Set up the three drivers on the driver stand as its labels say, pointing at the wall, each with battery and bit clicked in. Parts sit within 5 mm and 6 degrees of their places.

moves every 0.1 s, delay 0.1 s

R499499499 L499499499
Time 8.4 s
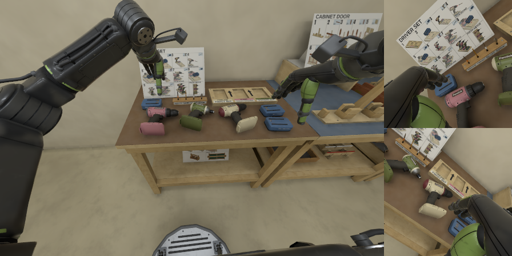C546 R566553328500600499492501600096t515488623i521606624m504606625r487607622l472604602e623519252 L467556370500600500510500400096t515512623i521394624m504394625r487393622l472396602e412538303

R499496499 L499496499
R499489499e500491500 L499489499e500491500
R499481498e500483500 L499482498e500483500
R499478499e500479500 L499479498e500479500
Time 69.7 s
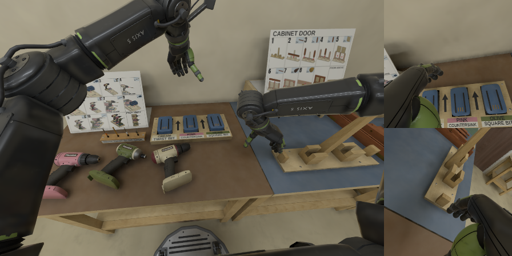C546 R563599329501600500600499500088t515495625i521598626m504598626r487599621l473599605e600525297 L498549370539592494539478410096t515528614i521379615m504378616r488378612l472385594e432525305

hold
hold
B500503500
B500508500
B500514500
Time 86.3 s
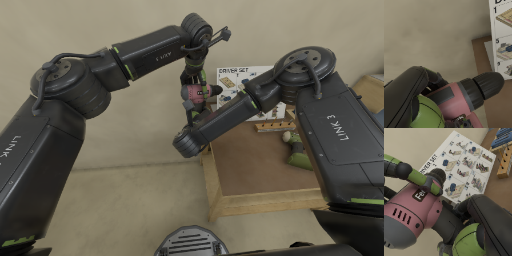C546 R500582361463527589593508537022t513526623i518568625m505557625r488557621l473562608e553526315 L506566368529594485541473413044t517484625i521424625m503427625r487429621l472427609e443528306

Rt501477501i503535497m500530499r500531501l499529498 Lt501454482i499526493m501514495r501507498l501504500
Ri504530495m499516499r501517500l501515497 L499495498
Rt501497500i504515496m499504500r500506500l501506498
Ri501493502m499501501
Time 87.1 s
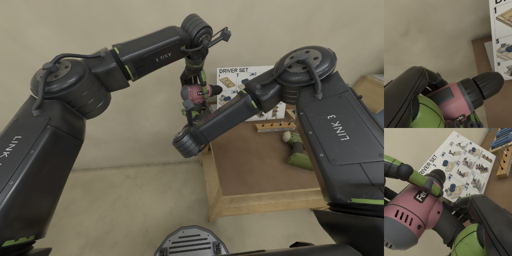C546 R500582361463527589593508537081t515500624i521596625m504594625r487594622l472595607e553526315 L506566368529594485541473413044t516484625i520424625m503427625r488429621l472428609e443528306

Ri500497501
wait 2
Ri500498500
hold
R500498497
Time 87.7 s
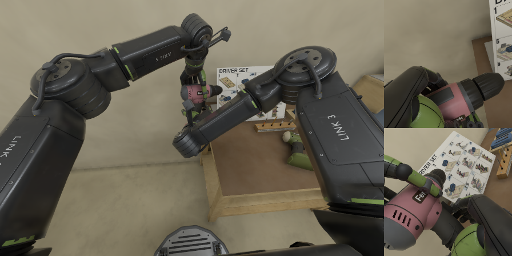C546 R500582361463527589593508537079t515500624i521593626m504594625r487594622l472595607e553526315 L506566368529595485541473413044t515484625i520424625m503427625r488429621l472428609e443528306

R502497492
R505495485
R508492477
R511490472 Lt500454482r500506499l502503499
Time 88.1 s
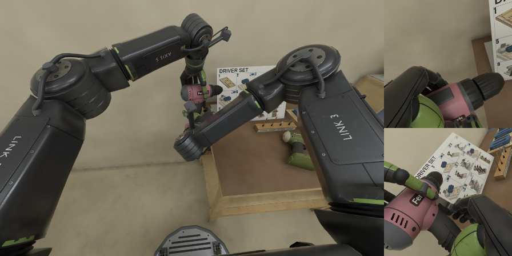C546 R502581357463527589593508537079t515500624i521592625m504594625r487594622l472595607e553525315 L507566368529594485541473413044t515484625i520424625m503427625r488429621l472428610e443528306

R510491475500500499500i500501500
R507493481
R503496490
hold
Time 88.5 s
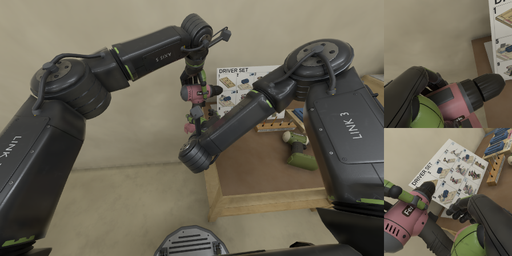C546 R505578348462528588593507537079t515500624i521593626m504594625r487594622l472595607e556523314 L507566368529594485541473413044t514484625i520424625m503427625r487429622l473426609e442528306

hold
hold
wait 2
R499499497 Lm501514496r501508498l500504500
hold
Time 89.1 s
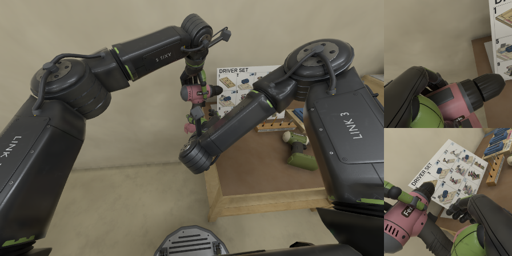C546 R506578348463528589593507537079t515500624i521593626m504594625r487594622l472595607e556523314 L507566368529594485541473413044t514484625i520424625m503427625r487429622l473426609e443528306

hold
hold
Ri500501500m500499500
Rt500497500i499504500m500486497r500493499l500498501
Rt500493500i496508499m500467484r500468490l502480504
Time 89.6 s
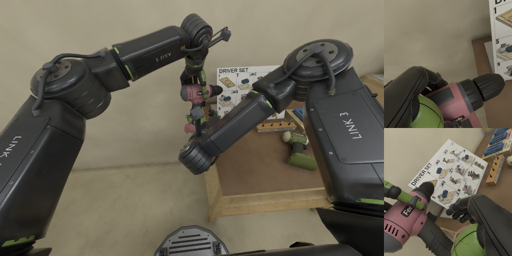C546 R505578348463528588593507537079t515500624i521594626m504593625r487594622l472595607e556523314 L507566368529594485541473413044t514484625i520424625m503427625r487429622l472426609e443528306

Rt500490499i495510498m501455462r502449467l506453492
Rt500491499i495508498m502467457r503456452l507445466
Rm502484470r502479459l503467453
Ri499502500r501496479l501490464
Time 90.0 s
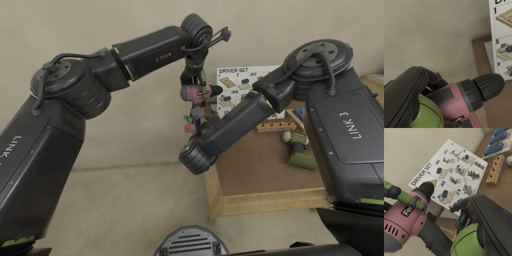C546 R505578348463528588593507537072t515489623i516605624m505546585r490541582l479540588e556523314 L506566368529594485541473413044t514484625i520424625m503427625r487429622l472426609e443528306

Rm500498493r500500494l499503484
Rm500499495r500500495l501501493
hold
R501498496499500499500t500511502i500489502
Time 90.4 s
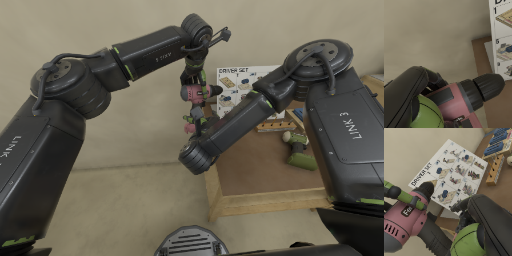C546 R505578348463528588593507537072t515488623i515606624m506544575r490540568l478539561e556523314 L506566368529594485541473413044t514484625i520424625m503427625r487429622l472426609e443528306

R504498493498501497500
R510498491495501494500t500513501i500487501 L498495498
R516498490492502491500t500510500i500489500e510486494 L497495498
R523499494489502489500t500509500i500489500e512476489 L493494497
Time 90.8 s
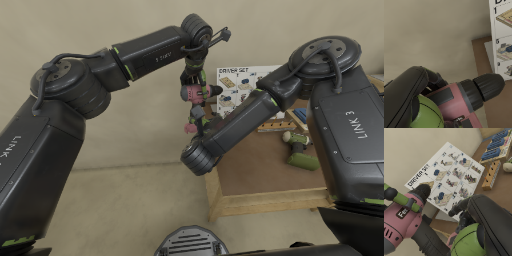C546 R509578345466535587593503535052t515501625i515592626m506543574r490540566l479539559e557522314 L506566368529594485541473413044t514484625i520424625m503427625r487429622l472426609e443528306

R529500501487502488500t500510500i500489500e520475486 L487492496
R533500506487502488500t500510500i500489500 L479491497
R535500508486501489500t500509500i500489500 L474490497
R536500509485501489500t500508500i500488500e540494485 L472489496
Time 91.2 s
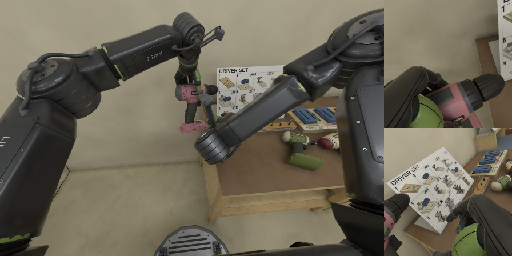C546 R522579346476556579594493533034t515512625i515578626m506543574r490540566l479539559e565513309 L500565367529594485542473413044t514484625i520424625m503427625r487429622l472426609e437528306

R536500509485500490500t500508500i500494500e540498484 L471489495
R537501509485499490500t500509500i500494500e539499482 L472486494
R539501509485498491500t500503499i500493499e542506481 L473486493500500500500
R541501510484497492500t501516496i502480495m500500498r500501498l500500498e548518481 L477490488502501500500
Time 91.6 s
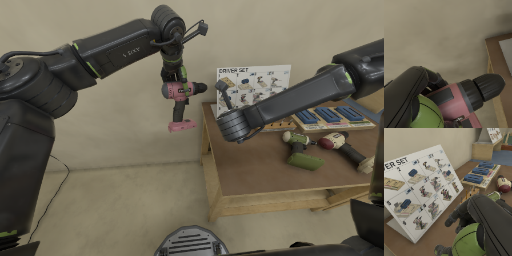C546 R539581350486575564592487536019t515522625i515569626m506543574r490540566l479539559e583510301 L489561366529595486541474413044t514484625i520424625m503427625r487429622l472426609e427527304

R543501511484497493500t500505499i500495499m500501500r500500499l500499500e548526481 L482495481505502499500
R544502511484496494500t501514497i502490497m500500498r500501498l500500498e543528479 L487497476507503499500
R545503511484494495500t499496502i498511503m500500501r500500501l500500501e536524477 L489498472508504499500
R547503512484493495500i499509502e532523477 L489498471509504498500
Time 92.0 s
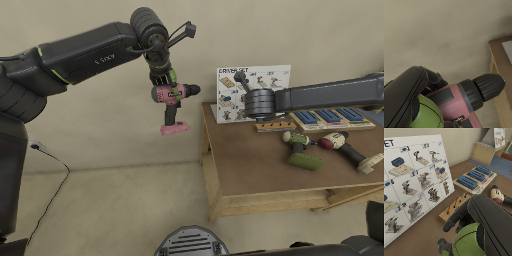C546 R558583355490590543589489544002t516533622i517556623m506544573r490540565l479539558e603520292 L482561358530595493538482409044t514484625i520425625m503427626r487429622l472426609e413527300

R549502512485492496500t499493502e527522478 L489497470509503498500
R549503512486491497500 L490498470509503498500
R550504512487490499500 L490498470509504498500
R550504512489490499500 L490499471509504498500
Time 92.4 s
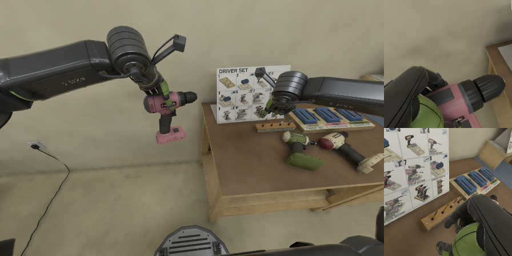C546 R579586360491598520583497556013t515527625i515567626m506544574r490540566l479539559e615529282 L478562346533594506533495406044t513485624i520425625m503427625r487429622l472426609e400529294

R550503512491490499500 L490498473509503498500
R550503512492489500500e508514491 L492498477507503498500
R550504512493488500500e506512493 L494497483505502499500
R550505511495488499500 L496497490502501500500
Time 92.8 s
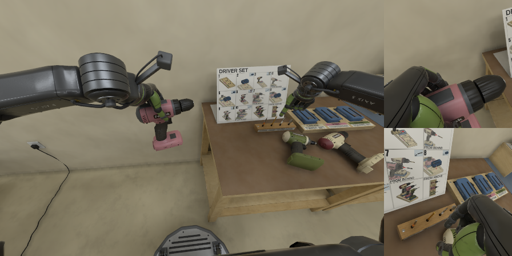C546 R601588366488599503573507568014t515527625i515567626m506544574r490540566l479539559e621534276 L475563337536592517529506404044t513485624i520425625m503428625r487429622l472426609e390532288

R550504511497489499500
R550504510499489499500 L498496498
R549504510500489498500
R544505511501489496500
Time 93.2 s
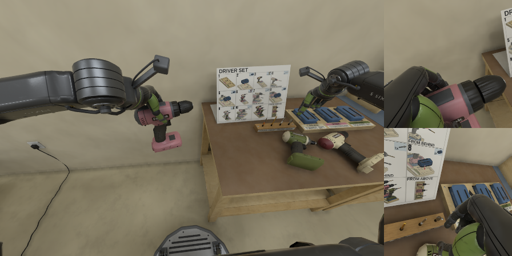C546 R623591371488599496560510579014t515527625i515567626m506544574r490540566l479539559e621538275 L474563335536591517528507404044t513485624i520426625m503428625r487429622l472426609e389532286

R533508514502489495500
R517514517503490495500
R498520521504491494500
R487520520503492494500
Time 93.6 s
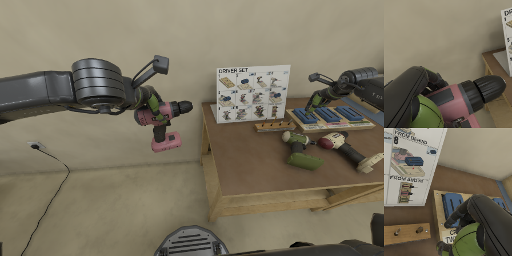C546 R636596378495600497548505588014t515527625i515567626m506544574r490540566l479539559e619540280 L474563335536592517528507404044t513485624i520426625m503428625r487429622l472426609e388532286

R485514514502494495500
R490508507502497497500 Lt504453482i500524493r501507498
R495503502
R498499499
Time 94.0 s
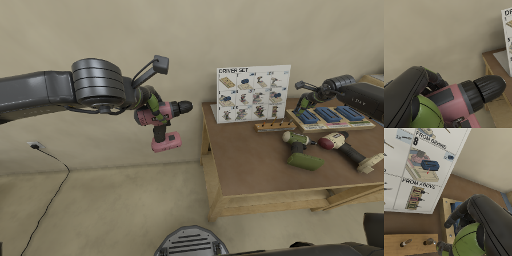C546 R632603383501600500541500591014t515527625i515567626m506544574r490540566l479539559e616542285 L474563335536592517528507404044t513485624i520426625m503428625r487429622l472426609e389532286

hold
hold
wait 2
R498497499 L498495499
hold
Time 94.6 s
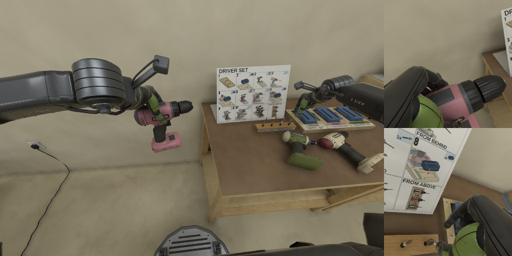C546 R631603384500600500541500591014t515527625i515567626m506544574r490540566l479539559e616542285 L474563335536592517528507404044t513485624i520426625m503428625r487429622l472427609e389532286

hold
hold
R499502497
R500506496
R500511495499500499500e498499502
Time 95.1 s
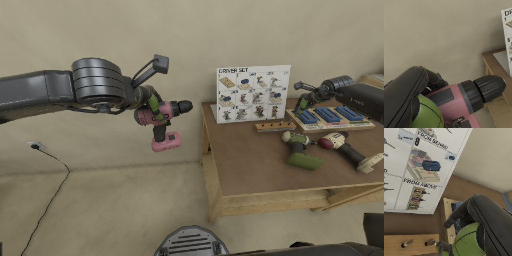C546 R631603384500600500541500591014t515527625i515567626m506544574r490540566l479539559e616542285 L474563335536592517528507404044t513485624i520426625m503428625r487429622l472427609e389532286

R500514496e497500503 Lt505452482l500504500
R499514497e498504504
R499515498e498507503
R499514498
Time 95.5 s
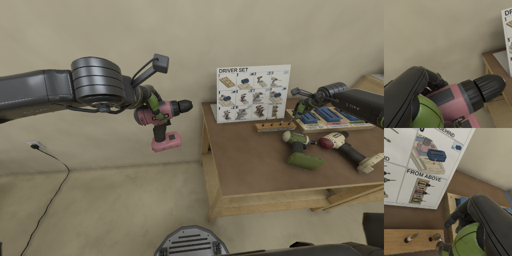C546 R631610382501600499541500591014t515527625i515567626m506544574r490540566l479539559e616543285 L474563335536592517528507404044t514485625i520425625m503428625r487430622l472427609e389532286

R499514498
R499511499 L498496498
R499507499
R499503498
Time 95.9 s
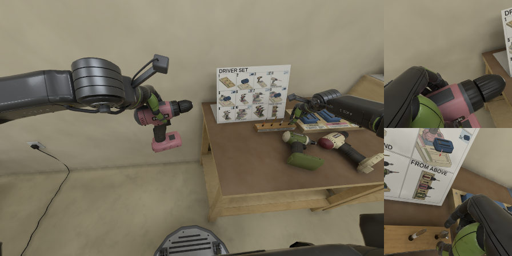C546 R631616383501600499541500591014t515527625i515567626m506544574r490540566l479539559e615546287 L474563335536592517528507404044t514485625i520425625m503428625r487430622l472427609e389532286

hold
hold
hold
Rt500507500i500495500
hold
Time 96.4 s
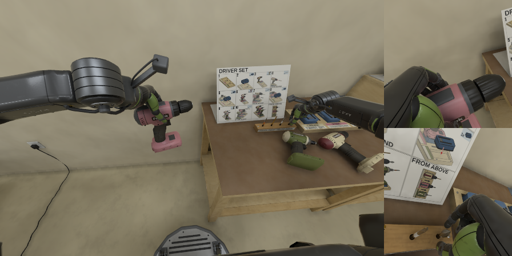C546 R631617382501600499541500591014t515527625i515567626m506544574r490540566l479539559e615546287 L474563335536592517528507404044t514485625i520425625m503428625r487430622l472427609e388532286

Ri500495500
Rt500505500i500494500
Rt500505500i500494500
Rt500505500i501494500
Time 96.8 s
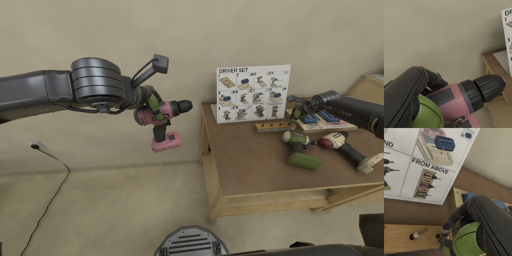C546 R631617382501600499541500591003t515534625i515560626m506544574r490540566l479539559e615546287 L474563335536592517528507404044t514485625i520425625m503428625r487430622l472427609e389532286

Rt501503499i501496499
Rt501506497i501493497m500500497r500500497l500500498
Rl501500497
Rt500509498i501492498m500500497r500500497
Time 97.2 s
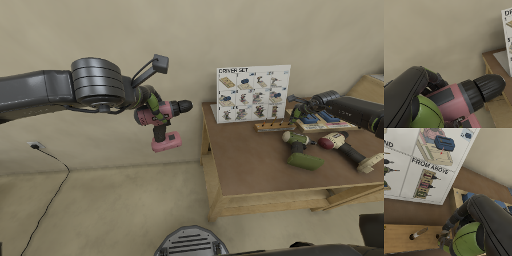C546 R631617382501600499541500591002t515535624i516558626m506544573r490540565l478539558e615546287 L474563335536592517528507404044t514485625i520425625m503428625r487430622l472427609e389532286

Rm500500497r500500497l501501498
Rm500500497r500500497l500500498
hold
R499497499t501508498m500500497r500501498l500501498 Lr500506499l501504500
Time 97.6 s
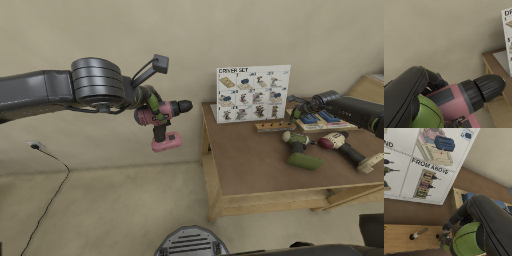C546 R631617382501600499541500591001t515535625i516559626m506544569r490540561l479540555e615546287 L474563335536592517528507404044t514485625i520425625m503428625r487430622l472427609e389532286

R499494499
R499488499
R499481498
R501473498
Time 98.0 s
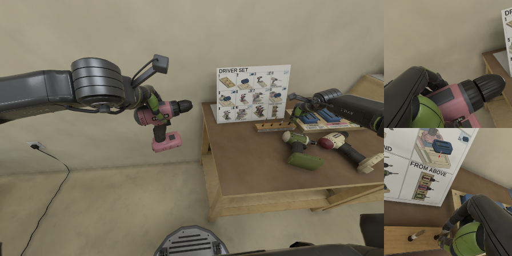C546 R631614382501600499541500591001t515535625i516559626m507544567r490541560l479541554e615545286 L474563335536592517528507404044t514485625i520425625m503428625r487430622l472427609e388532286

R505466499
R509463499498501502500
R510462499495503505500
R500466497493504509500
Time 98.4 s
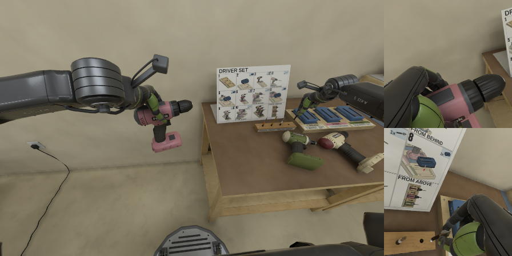C546 R634600383499600497543503590001t515535625i516559626m507544567r490541560l479541554e616542285 L474563335536592517528507404044t514485625i520425625m503428625r487430622l472427609e388532286

R484473493491505512500
R470478490490507513500 L499496498
R460483487489507513500 L499497498501500500500
R455485486489507514500 L500497498
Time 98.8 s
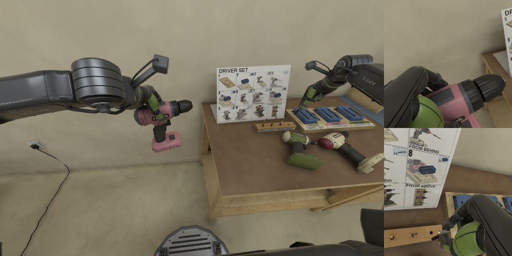C546 R626589380481597485548523585001t515535625i516559626m507544567r490541560l479541554e612538289 L474563335536592517528507404044t514485625i520425625m503428625r487430622l472428609e388532286

R455486486489507514500 L500498498501501500500
R454486487489507514500e492491506
R454487486488507514500e491491508 L499497498
R454486486488507514500
